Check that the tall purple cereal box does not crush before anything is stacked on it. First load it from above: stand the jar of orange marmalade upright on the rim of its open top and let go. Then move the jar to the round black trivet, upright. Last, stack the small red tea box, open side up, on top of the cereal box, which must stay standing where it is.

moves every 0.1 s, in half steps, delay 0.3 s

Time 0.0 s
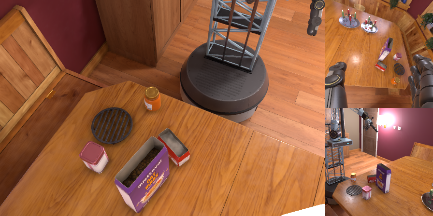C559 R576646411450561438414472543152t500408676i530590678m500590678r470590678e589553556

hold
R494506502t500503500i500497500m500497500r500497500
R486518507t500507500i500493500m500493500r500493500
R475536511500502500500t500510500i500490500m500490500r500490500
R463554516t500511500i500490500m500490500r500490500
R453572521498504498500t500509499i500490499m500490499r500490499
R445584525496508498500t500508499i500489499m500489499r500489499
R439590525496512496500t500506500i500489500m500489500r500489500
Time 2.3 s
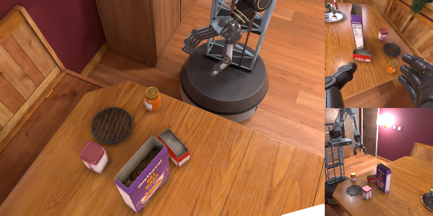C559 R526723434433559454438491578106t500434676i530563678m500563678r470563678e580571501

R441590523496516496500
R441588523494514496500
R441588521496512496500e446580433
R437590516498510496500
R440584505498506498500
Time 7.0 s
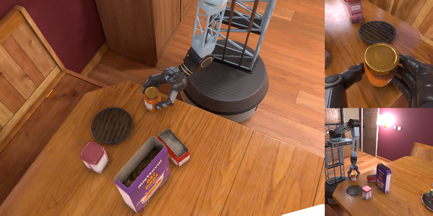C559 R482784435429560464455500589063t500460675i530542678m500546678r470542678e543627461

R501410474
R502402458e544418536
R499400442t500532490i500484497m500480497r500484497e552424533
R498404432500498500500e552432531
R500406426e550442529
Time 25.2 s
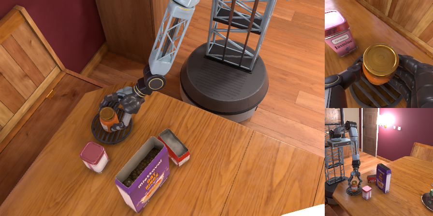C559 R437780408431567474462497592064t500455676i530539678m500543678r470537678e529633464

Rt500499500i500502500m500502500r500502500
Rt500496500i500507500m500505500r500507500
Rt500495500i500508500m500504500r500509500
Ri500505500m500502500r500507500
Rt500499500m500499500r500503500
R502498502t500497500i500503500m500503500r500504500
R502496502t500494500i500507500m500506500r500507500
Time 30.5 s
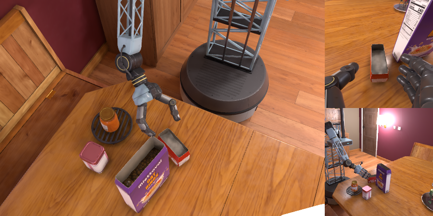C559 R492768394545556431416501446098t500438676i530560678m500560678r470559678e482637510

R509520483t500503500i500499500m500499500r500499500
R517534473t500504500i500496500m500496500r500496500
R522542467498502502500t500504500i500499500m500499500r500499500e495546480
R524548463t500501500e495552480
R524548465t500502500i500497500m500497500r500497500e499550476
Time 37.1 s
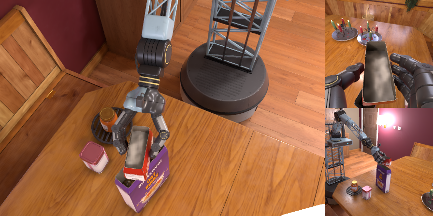C559 R476706341480556420403500524062t500453676i530534678m500538678r470540678e517606491

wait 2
R500502500
R500506502
R500510502
R498510502
R500510502
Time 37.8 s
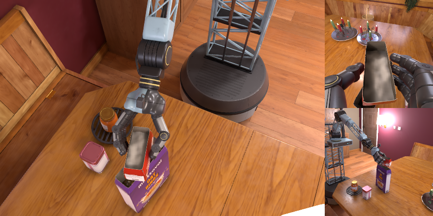C559 R475707340480556420403499524062t500453676i530534678m500538678r470540678e517606491

R500510502
R500510502
R498510500
R498510500502500500500
R500508502
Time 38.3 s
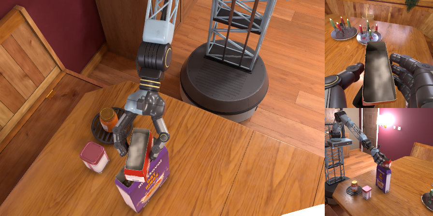C559 R475710341480556420403499524062t500453676i530534678m500538678r470540678e516607490

R500506502
R500506502
R500504500
R502502500
R500502500
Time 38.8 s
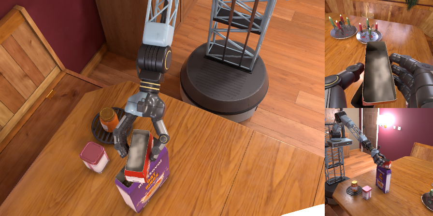C559 R475712341480557420403499524062t500453676i530534678m500538678r470540678e516609489

R500504500
R500504500
R500498502m500497500r500497499
hold
R500500500
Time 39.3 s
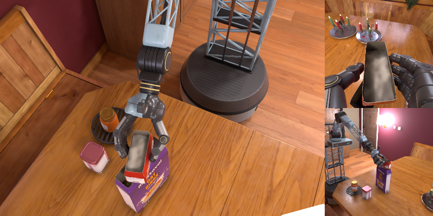C559 R475713341480557420403499524062t500453676i530534678m500538678r470540678e516609489

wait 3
Rt500504500i500498500m500498500r500499500
Rt500501500i500499500m500499500r500499500
Rt500499500i500501500m500501500r500501500
hold
Rt500499500i500502500m500502500r500502500
Rt500499500
Rt500495500i500504500m500504500r500504500
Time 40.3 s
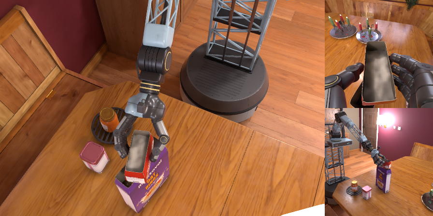C559 R475713341480557420403499524065t500451676i530536678m500540678r470542677e516609489

Rt500495500i500508500m500507500r500505500
Rt500496500i500511500m500507500
Rt500499500r500503501
R500496504t500499500i500506500m500504500r500503501
R503488510t500496500i500507500m500506500r500506500
R505478520t500493500i500509500m500509500r500509500
R508470528t500490500i500511500m500511500r500511500
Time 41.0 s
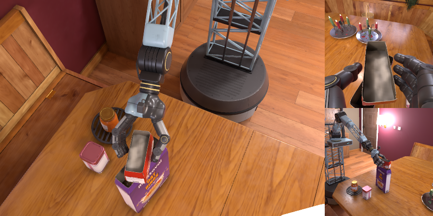C559 R475713341480557420403499524076t500447676i530546678m500547678r470547678e516609489

R508460538t500488500i500512500m500511500r500512500
R511444551t500488500i500512500m500511500r500512500
R516432563t500487500i500512500m500512500r500512500
R520424571t500487500i500511500m500511500r500511500
R518424569t500492500m500508500
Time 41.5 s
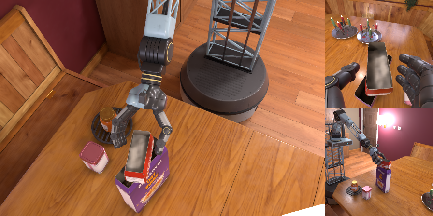C559 R477706348480556420403499524100t500437676i530560678m500560678r470560678e518599497

R516430565t500497500
R513442553
R510460537
R507476522
R503490510
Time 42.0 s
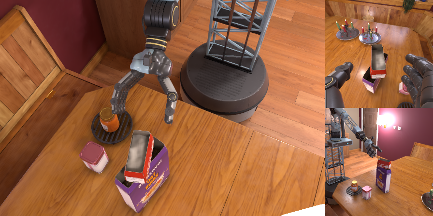C559 R481687365479556420403499524124t500425676i530572678m500573678r470572678e523583515

hold
hold
hold
hold
hold
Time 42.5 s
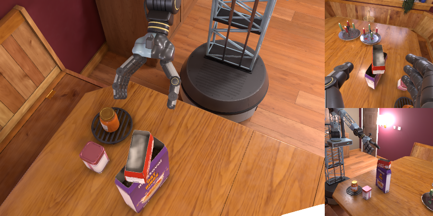C559 R482682369480557420403499524124t500425676i530573678m500573678r470573678e524580519

hold
hold
hold
hold
hold
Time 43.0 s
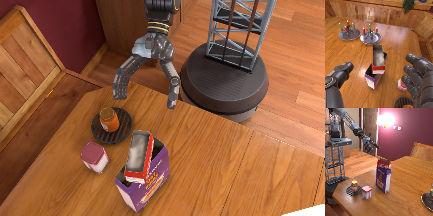C559 R482682369480557420403499524124t500425676i530573678m500573678r470573678e524580519

hold
hold
hold
hold
hold
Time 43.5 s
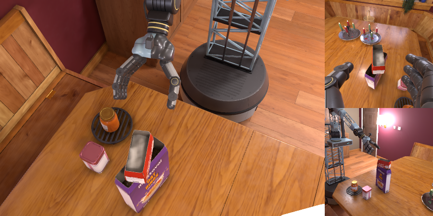C559 R482682369480557420403499524124t500425676i530573678m500573678r470573678e524580519

done
